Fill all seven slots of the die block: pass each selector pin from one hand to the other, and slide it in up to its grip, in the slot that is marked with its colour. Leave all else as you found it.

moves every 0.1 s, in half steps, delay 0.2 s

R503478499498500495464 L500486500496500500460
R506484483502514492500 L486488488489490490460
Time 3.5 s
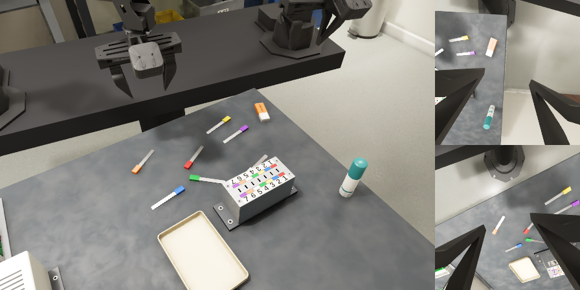C547 R463602377499600500592501538066 L546589400500600501593500538066

R515494456505536489500 L462488472480472472479
R523508418512566486500 L430490456460454455500
R529524383516590486500 L402490445437440446500
R529536360522606487500 L382492441413440450500
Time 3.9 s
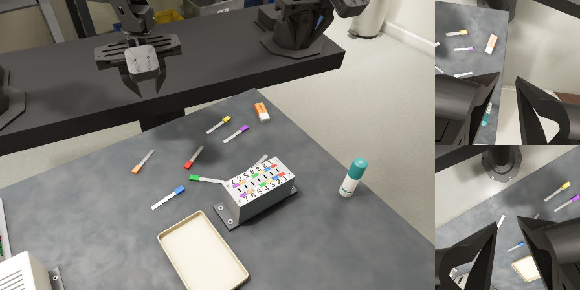C547 R464602373501600503597498525030 L543589398512599496586492550024

R529540349524614487500 L369496439393450460500
R528544346525614490500 L360500439381468479500
R527546352527612491500 L354504438375488500500
R524550371524598492500 L353504440383510520500
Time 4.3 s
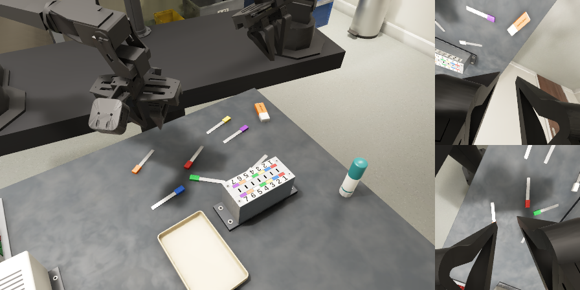C547 R468610352510599512594495466030 L526590389542581459563507578024

R519556395520578492500 L359504443402528531500
R512554430512550495500 L381504456428536531500
R509548464506526496500 L411502469454536526500
R504532487 L444498483474526516500
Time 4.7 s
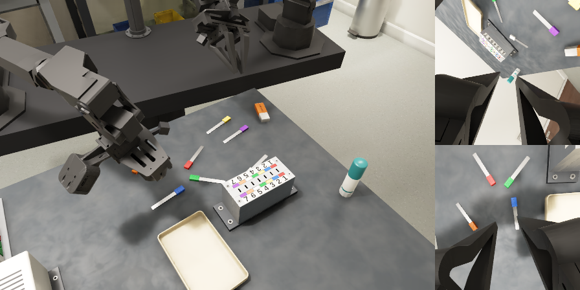C547 R471620335518597517568500427030 L505591380529550419561556556024

L469496491
hold
R503494499499500497500
R503490499499500497494 L496496500497504501500
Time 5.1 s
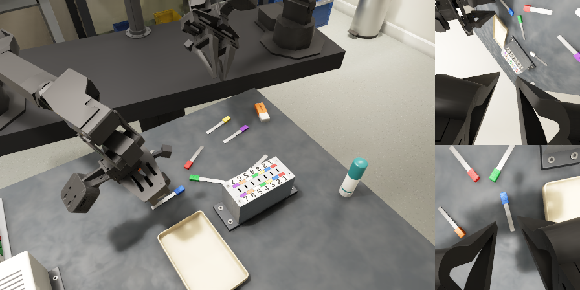C547 R471626333519597517565501424030 L498591377517543411561566544024

R509496500
R518508500500500496500
R522524504 L497492501
R520540510502500496500
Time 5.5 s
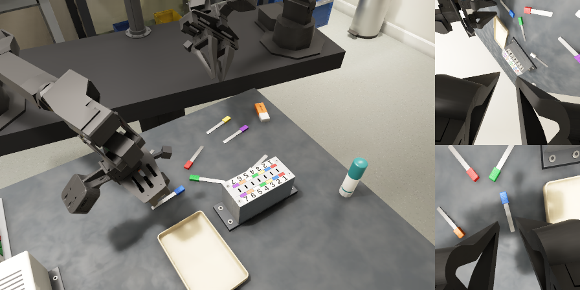C547 R471627333519597518565501424024 L498592377516543411562566543024

R517540511
R512536508500498500500
R508524506
hold
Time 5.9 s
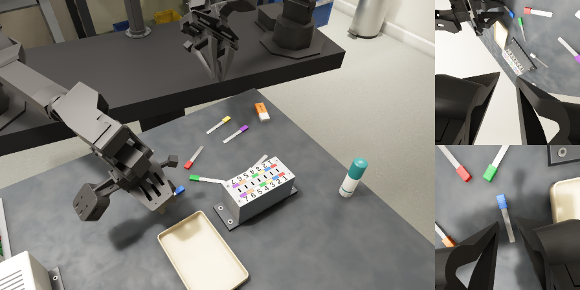C547 R473634334519596518565502424024 L498592377516543411562566543024

hold
R505506503498498499476
hold
hold
R504506506
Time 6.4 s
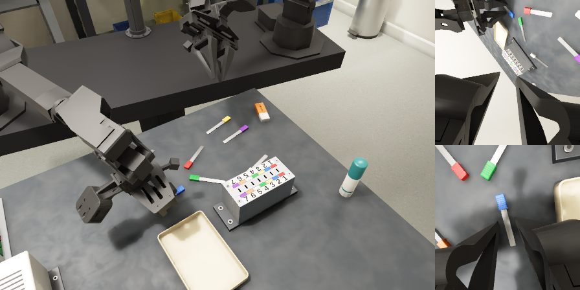C547 R474634334519596518565501424007 L498592377516543411562566543024

R504490506501498498500 L499490497
R507426504498500495500 L499486488495502502500
R515360510501500485500 L499484479
R537326538515494465500 L501486471495502502500
R562318573533488443500 L503490468
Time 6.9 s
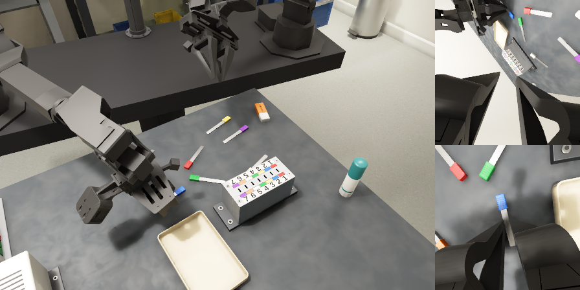C547 R473633334519596519565502424007 L498592377516542411562566543024

R587332608550490422500 L503490468
R598352630559498413500 L504492469
R598374627560512416500 L503490472
R588386611554522428500 L500490478
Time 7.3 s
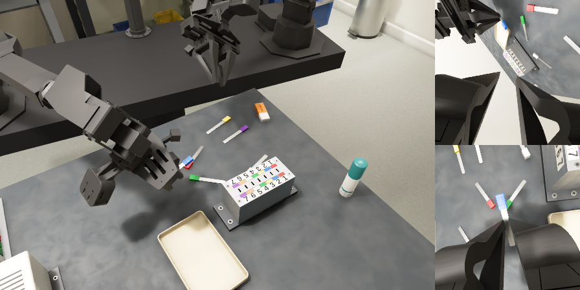C547 R482617346539584539569502427007 L499593374516542411562566542024

R569396581541524445500 L498488481
R549406554527520460500
R530418530513514473500
L497484492
